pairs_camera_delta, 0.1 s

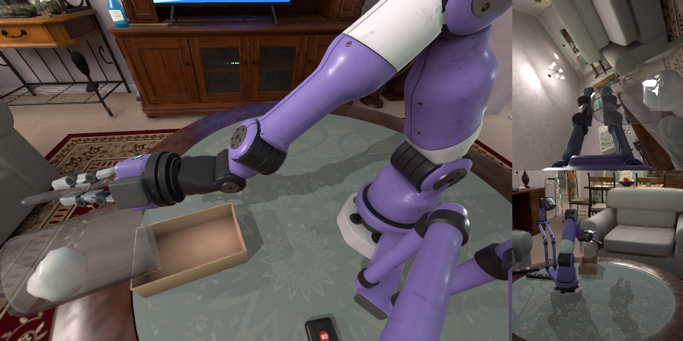R -239 26 254, -99 12 4, 13 94 32, 9. Camera 409, 0 -71 -71

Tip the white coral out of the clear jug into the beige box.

position x=+8 y=-7 z=+11 rotation rx=-5.6 ry=-1.4 rz=+3.2 grip=-9
